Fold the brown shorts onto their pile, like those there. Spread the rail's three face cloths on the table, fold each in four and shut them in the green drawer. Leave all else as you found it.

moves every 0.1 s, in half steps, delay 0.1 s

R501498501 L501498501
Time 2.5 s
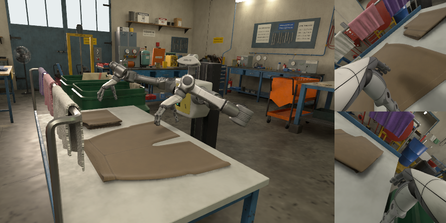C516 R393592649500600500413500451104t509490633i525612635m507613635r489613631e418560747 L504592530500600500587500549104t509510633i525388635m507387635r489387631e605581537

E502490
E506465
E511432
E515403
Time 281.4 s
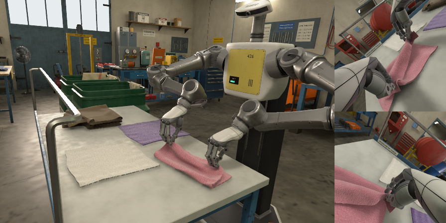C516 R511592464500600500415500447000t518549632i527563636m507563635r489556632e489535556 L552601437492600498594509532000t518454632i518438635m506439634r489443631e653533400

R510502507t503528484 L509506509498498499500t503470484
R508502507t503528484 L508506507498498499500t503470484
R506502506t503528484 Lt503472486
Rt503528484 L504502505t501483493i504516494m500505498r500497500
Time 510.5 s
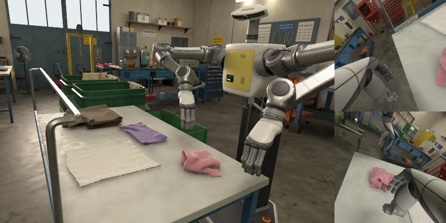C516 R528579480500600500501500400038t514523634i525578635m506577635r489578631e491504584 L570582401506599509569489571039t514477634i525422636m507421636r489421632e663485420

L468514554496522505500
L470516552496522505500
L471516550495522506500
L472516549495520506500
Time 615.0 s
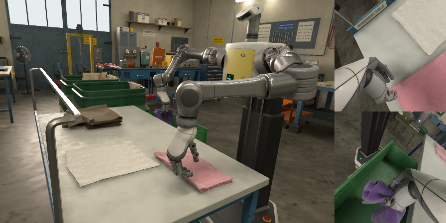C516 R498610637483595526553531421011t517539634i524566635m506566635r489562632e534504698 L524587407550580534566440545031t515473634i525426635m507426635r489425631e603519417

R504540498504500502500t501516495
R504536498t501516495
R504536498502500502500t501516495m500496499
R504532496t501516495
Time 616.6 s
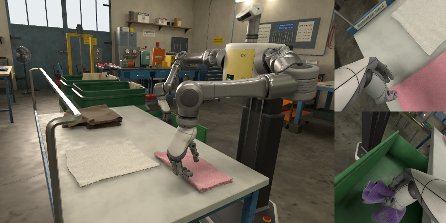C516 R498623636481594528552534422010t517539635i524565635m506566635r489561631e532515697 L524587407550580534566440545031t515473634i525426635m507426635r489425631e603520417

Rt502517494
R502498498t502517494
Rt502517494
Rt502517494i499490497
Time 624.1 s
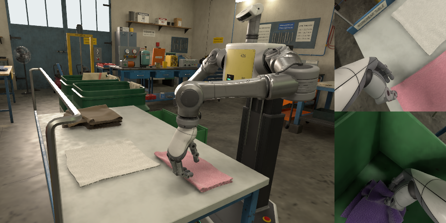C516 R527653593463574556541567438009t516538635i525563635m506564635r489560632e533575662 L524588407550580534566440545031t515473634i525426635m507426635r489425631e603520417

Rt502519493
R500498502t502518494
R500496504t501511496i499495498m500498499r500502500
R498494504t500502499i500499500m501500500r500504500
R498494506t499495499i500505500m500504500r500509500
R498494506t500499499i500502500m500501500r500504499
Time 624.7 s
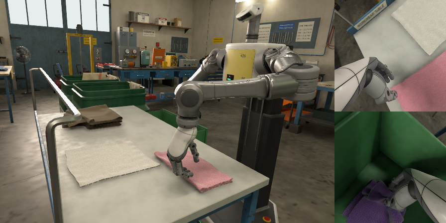C516 R527652594463574556541567438014t516535635i525565636m507566635r489564632e533575663 L524588407550580534566440545031t515473634i525426635m507426635r489425631e603520417

R498494506t500496499i500504500m500504500r500505500
R498494506t500499499m500501500r500501500
R496494506t499495499i500505500m500505500r500505500
R498494506t499493500i500507500m500507500r500507500
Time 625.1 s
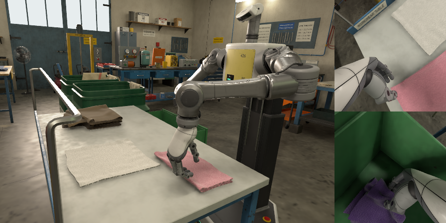C516 R526651595463574556541567438022t515532634i525570636m507569635r489569631e533574664 L524588407550580534566440545031t515473634i525426635m507426635r489425631e603520417

Rm500507500r500508500
hold
R504498498494500498500
R506498494490500494500
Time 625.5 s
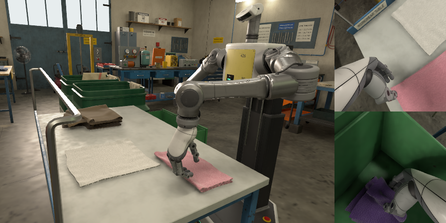C516 R526651595463575555541567438034t514526634i525576636m507576635r489577632e532573664 L524588407550580534566440545031t515473634i525426635m507426635r489425631e603520417

R506498492488500492500
R506498492488500492500
R506498492488500494500
R506496494488500494500
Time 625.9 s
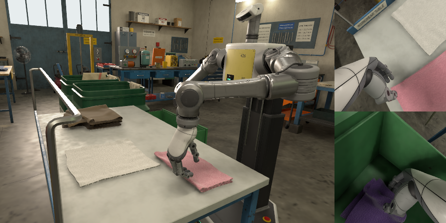C516 R527651593468581548545558432035t514525634i525576636m507576635r489577632e533572667 L524588407550580534566440545031t515473634i525426635m507426635r489425631e603520417

R506496494486500491500
R506496494486500489500
R506496494486500491500
R506496494484500491500
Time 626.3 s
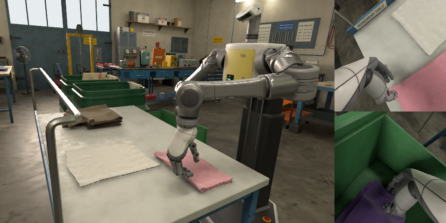C516 R528650591473587541548550428035t514525634i525576636m507576635r489577632e533570669 L524587407550580534566440545031t515473634i525426635m507426635r489425631e603520417

R506496494484500489500
R506496494484500489500
R504496494484500489500
R504494494484500489500
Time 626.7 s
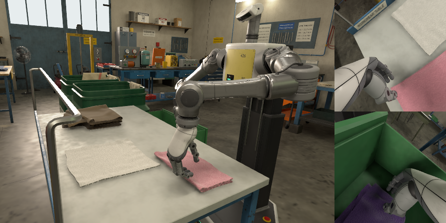C516 R530650589480593530552536422035t514525634i525576636m507576635r489577632e534567674 L524587407550580534566440545031t515473634i525426635m507426635r489425631e603520417

R504492494484500489500
R504492496484500489500
R504490498486500491500
R502488502490500494500
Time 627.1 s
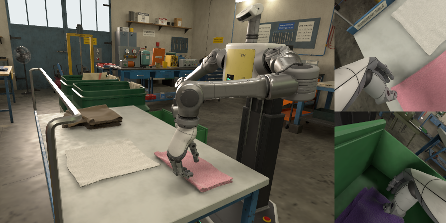C516 R531648587487597520554524419035t514525634i525576636m507576635r489577632e534563677 L524587407550580534566440545031t515473634i525426635m507426635r489425631e603520417

R502488504492500496500
R502486502492500496500
R502486502494500496500
R500486502
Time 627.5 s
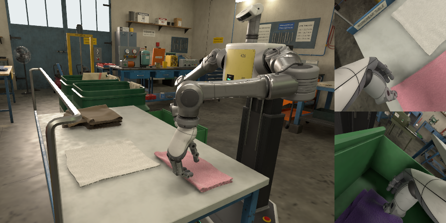C516 R531646588490598515555518418035t514525634i525576636m507576635r489577632e533560679 L524587407550580534566440545031t515473634i525426635m507426635r489425631e603520417

R500488502
R500488502498500500500
R500488502
R502488502498500498500
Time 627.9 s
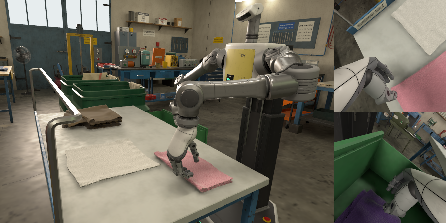C516 R531644588490599514555517418035t514525634i525576636m507576635r489577632e533559680 L524588407550580534566440545031t515473634i525426635m507426635r489425631e603520417

R502486502
R500486502
R500488502498500500500
R500488502
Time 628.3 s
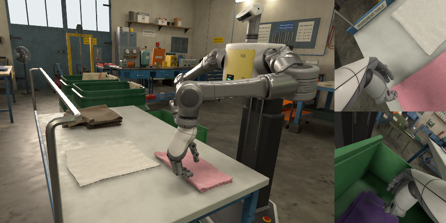C516 R531641588491599513555516418035t514525634i525576636m507576635r489577632e532557681 L524587407550580534566440545031t515473634i525426635m507426635r489425631e603520417

R500488502498500498500
R500486502
R500486502
R500486502
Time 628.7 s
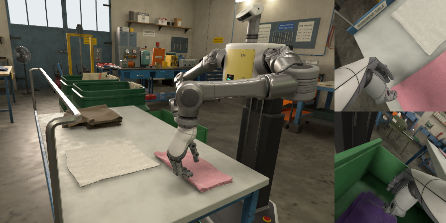C516 R531639588492599512555515418035t514525634i525576636m507576635r489577632e531555682 L524587407550580534566440545031t515473634i525426635m507426635r489425631e603520417

R500488502
R500488502
R502488502
R502488502
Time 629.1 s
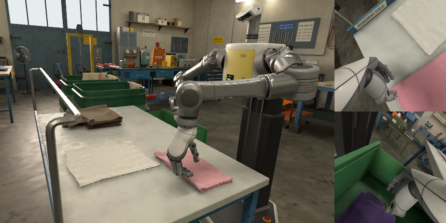C516 R531636588492599512555515418035t514525634i525576636m507576635r489577632e531553683 L524587407550580534566440545031t515473634i525426635m507426635r489425631e603520417

R500488502
R500488504
R500488504
R500486502
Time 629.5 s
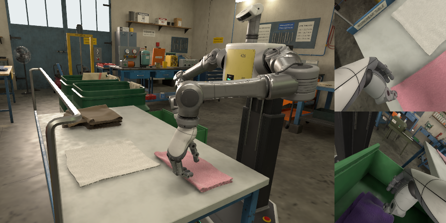C516 R530634589492599512555515418035t514525634i525576636m507576635r489577632e530552683 L524587407550580534566440545031t515473634i525426635m507426635r489425631e603520417

R500486502
R500488504
R500488504
R500488504
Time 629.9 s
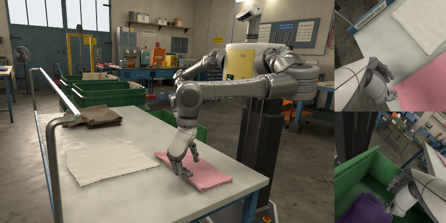C516 R530631589492599512555515418035t514525634i525576636m507576635r489577632e530550684 L524587407550580534566440545031t515473634i525426635m507426635r489425631e603520417

R500488502
R498488502
R498486504
R498486504
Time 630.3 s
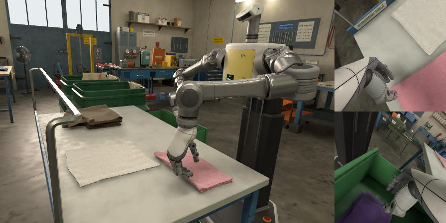C516 R529629590492599512555515418035t514525634i525576636m507576635r489577632e529548685 L524587407550580534566440545031t515473634i525426635m507426635r489425631e603520417

R500488504
R500488504
R500488504
R500488504
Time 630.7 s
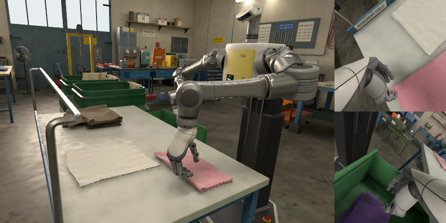C516 R529626590492599512555515418035t514525634i525576636m507576635r489577632e529546685 L524587407550580534566440545031t515473634i525426635m507426635r489425631e603520417

R498488504
R498488504
R498488506
R498488506
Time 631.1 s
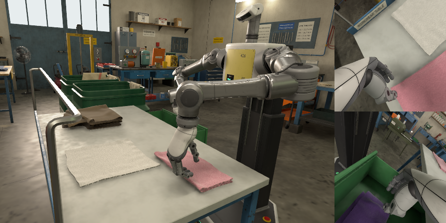C516 R528624591492599512555515418035t514525634i525576636m507576635r489577632e528543686 L524587407550580534566440545031t515473634i525426635m507426635r489425631e603520417

R498488504
R500488504
R500488504502500502500
R498488504
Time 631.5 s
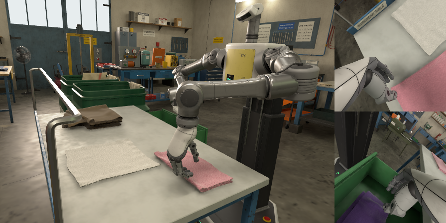C516 R528622592491599513555515418035t514525634i525576636m507576635r489577632e528541687 L524587407550580534566440545031t515473634i525426635m507426635r489425631e603520417

R498490506
R498490506
R498488506
R498488506
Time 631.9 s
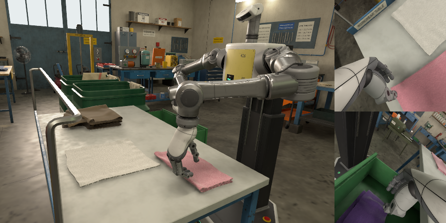C516 R527619593491599513555516418035t514525634i525576636m507576635r489577632e528539688 L524587407550580534566440545031t515473634i525426635m507426635r489425631e603520417

R498490506502500500500
R498490504
R498488504
R498488506
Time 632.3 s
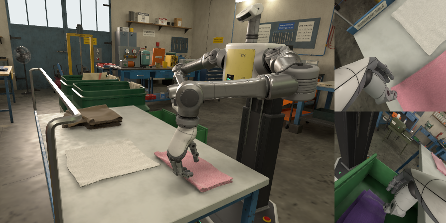C516 R526618594491599514555516418035t514525634i525576636m507576635r489577632e527538688 L524587407550580534566440545031t515473634i525426635m507426635r489425631e603520417

R498488506502500502500
R498490506
R498490506
R498488506
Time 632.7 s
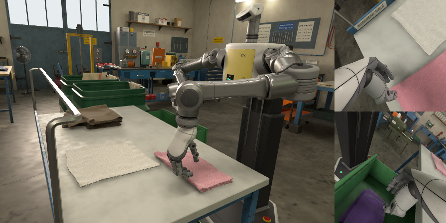C516 R525615595490598515555518418035t514525634i525576636m507576635r489577632e527535689 L524587407550580534566440545031t515473634i525426635m507426635r489425631e603520417

R496488506
R498490506502500502500
R498490506
R498490506
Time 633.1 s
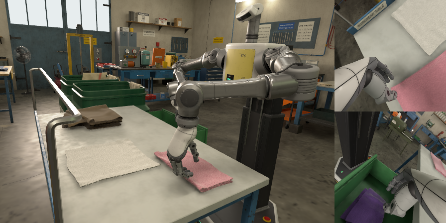C516 R524613596489598516555519418035t514525634i525576636m507576635r489577632e527533689 L524587407550580534566440545031t515473634i525426635m507426635r489425631e603520417

R498488506502500500500
R498490506
R496490506502500502500
R496490506
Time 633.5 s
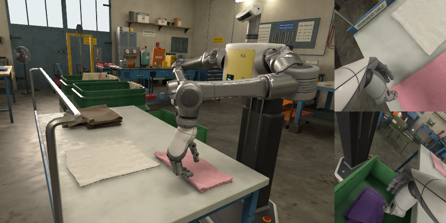C516 R523611597489598517554520419035t514525634i525576636m507576635r489577632e526530690 L524587407550580534566440545031t515473634i525426635m507426635r489425631e603520417

R498490506
hold
R502496502502500500500
hold
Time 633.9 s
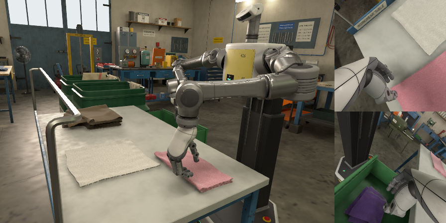C516 R523610598488598517554521419035t514525634i525576636m507576635r489577632e526529690 L524587407550580534566440545031t515473634i525426635m507426635r489425631e603520417

hold
R500512502498500500500
R500524504496500498500
R500536504494500498500
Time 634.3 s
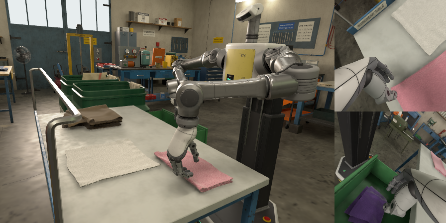C516 R523612598489598516555520419035t514525634i525576636m507576635r489577632e526530690 L524587407550580534566440545031t515473634i525426635m507426635r489425631e603520417

R502540504494500498500
R502546504494500498500
R502550506494500496500
R500554506494500496500
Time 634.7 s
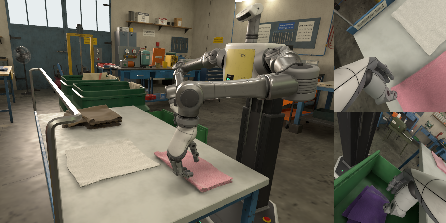C516 R523622599492599512555515418035t514525634i525576636m507576635r489577632e528535690 L524587407550580534566440545031t515473634i525426635m507426635r489425631e603520417

R500556504494500498500
R500558506494500498500
R502556504494500496500
R502552504494500496500
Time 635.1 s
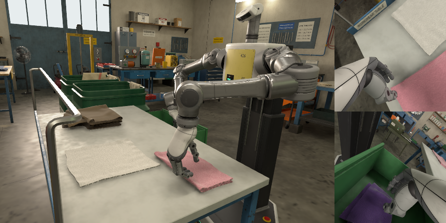C516 R523635600495600508555510417035t514525634i525576636m507576635r489577632e530541689 L524587407550580534566440545031t515473634i525426635m507426635r489425631e603520417

R502550504492500498500
R500546504492500498500
R502542504494500498500
R502536502494500498500
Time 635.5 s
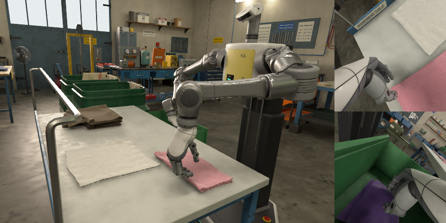C516 R523645600497600503556504417035t514525634i525576636m507576635r489577632e531546687 L524587407550580534566440545031t515473634i525426635m507426635r489425631e603520417

R502530502496500498500
R500524500496500498500
R500518502496500498500
hold
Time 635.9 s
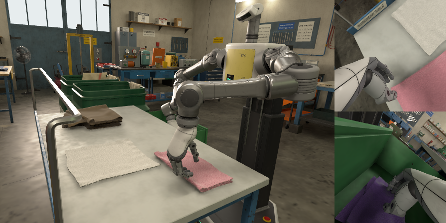C516 R523650600499600500556501417035t514525634i525576636m507576635r489577632e532549686 L524587407550580534566440545031t515473634i525426635m507426635r489425631e603520417

R502502502
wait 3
R502500500
hold
hold
R500500500
R500502500
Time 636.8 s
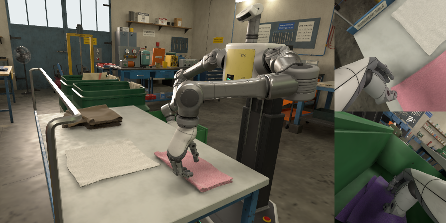C516 R523651600499600500556500417035t514525634i525576636m507576635r489577632e532550686 L524587407550580534566440545031t515473634i525426635m507426635r489425631e603520417

hold
hold
hold
R504500498
R506500494
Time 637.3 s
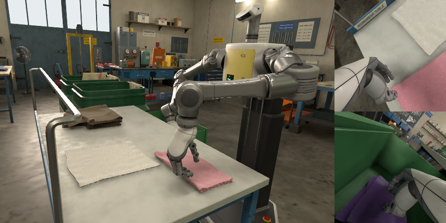C516 R523651600499600500556500417034t514525634i525576636m507576635r489577632e532550685 L524587407550580534566440545031t515473634i525426635m507426635r489425631e603520417

R508500490
R510500488
R511500486
R511500486
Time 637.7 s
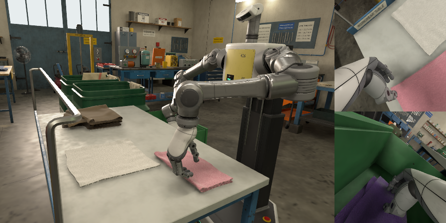C516 R524652597499600500556500417034t514525634i525576636m507576635r489577632e532552684 L524587407550580534566440545031t515473634i525426635m507426635r489425631e603520417

R513502484
R515504483
R515502483
R513502482
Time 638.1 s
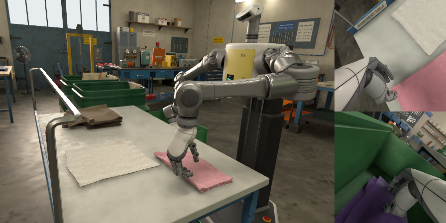C516 R527652594499600500556500417034t514525634i525576635m507576635r489577632e532554683 L524587407550580534566440545031t515473634i525426635m507426635r489425631e603520417

R513500482
R513500484
R513500486i499501500
R510502488
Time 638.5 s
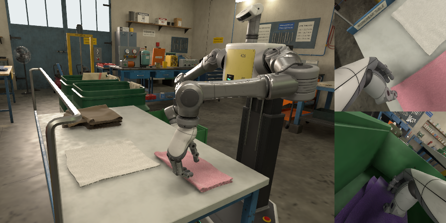C516 R529653591499600500556500417034t514525634i525576635m507576635r489577631e533556682 L524587407550580534566440545031t515473634i525426635m507426635r489425631e603520417

R508502490
R506502492i500501500
R504500494
Ri501501500
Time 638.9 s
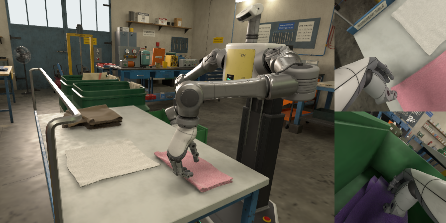C516 R530653589499600500556500417034t514525634i524576635m507576635r489577631e533559681 L524587407550580534566440545031t515473634i525426635m507426635r489425631e603520417

hold
hold
R502486502t499496500i500505500m500505501r500504500
R502474502502500500500t499495500i500508500m500507501r500505500
R500464502i500506500
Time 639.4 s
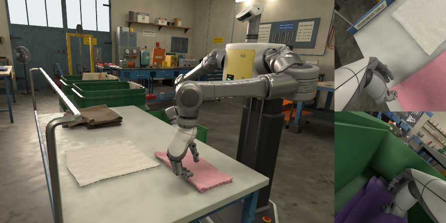C516 R530652589499600500556500417036t514525634i525577635m507577635r489578632e533558681 L524588407550580534566440545031t515473634i525426635m507426635r489425631e603520417

R498456504502500502500i500501500m500502499
R496450508
R496448510502500502500
R491446514504500500500m500499500
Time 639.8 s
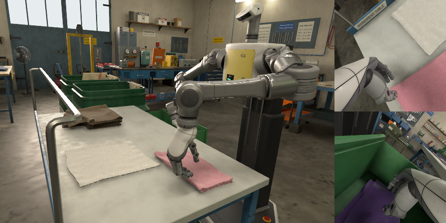C516 R530643589498600501556502417045t514520634i525582635m507582635r489582632e532553684 L524587407550580534566440545031t515473634i525426635m507426635r489425631e603520417

R489446518504500500500
R485446519
R485450523502500502500
R483454527504500502500
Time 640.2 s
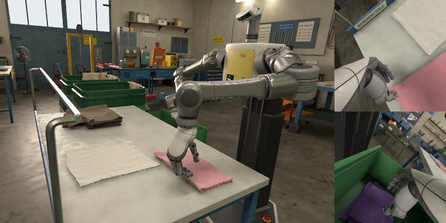C516 R527631593497600504555504417045t514520634i525581635m507581635r489582632e530541689 L524587407550580534566440545031t515473634i525426635m507426635r489425631e603520417

R481460529
R481466527504500500500
R483472527
R485478523502500502500
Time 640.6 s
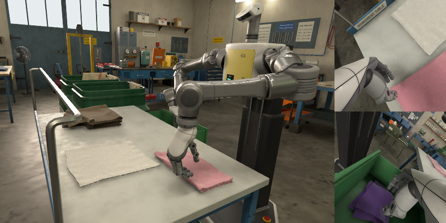C516 R523623599496600506555507417045t514520634i525581635m507581635r489582632e529532692 L524587407550580534566440545031t515473634i525426635m507426635r489425631e603520417

R487484520502500502500
R494490512
hold
hold
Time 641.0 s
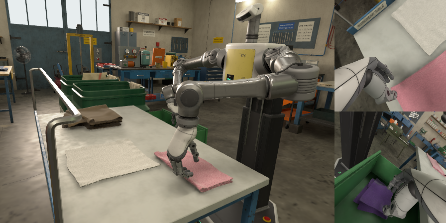C516 R520620602495600507555508417045t514520634i525581635m507581635r489582632e529528693 L524587407550580534566440545031t515473634i525426635m507426635r489425631e603520417

hold
R493486516502500500500 L504496496i500501500m500501500r500501500
R485472529502500502500 L508492492498498502500
R479462535502500502500 L510488490498498504500
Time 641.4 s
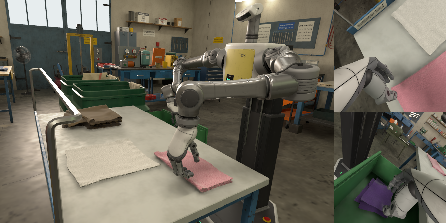C516 R519618605495600508555509417045t514520634i525581635m507581635r489582632e529527693 L524587406550580534566440545031t515473634i525426635m507426635r489425631e603520417

R479460535504500502500 L512488488498498504500
R477458535504500502500 L513488486498498504500
R477458533 L513488484496498504500
R477456531502500502500 L515488483496500504500
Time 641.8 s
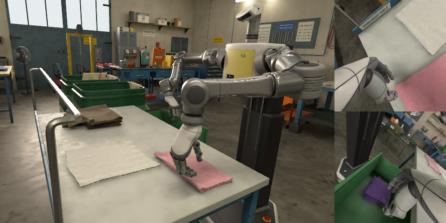C516 R514609613493599509555512417045t514520634i525581635m507581635r489582632e531512696 L526585403547582533567443547030t515473634i525427635m507426635r489426631e607518416

R477456527504500502500 L517486479498498504500
R479454521 L519486479498498504500
R481452515 L519486477496498504500
R482452507 L521486475496498506500
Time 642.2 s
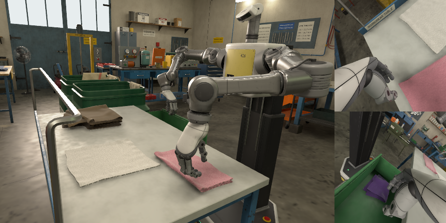C516 R509599617492599511555513418045t514520634i525581635m507581635r489582632e532503697 L529582399544584531568446549030t515473634i525427635m507426635r489426631e611516415

R482450499t500498500i500502500m500502500r500502500 L523486475498498506500
R479446485m500503500 L525486473498498504500
R473442473500500498500m500502500 L525488473496498504500
R464440459498500498500t499496500i500503500m500504500r500504500 L525488471496498506500
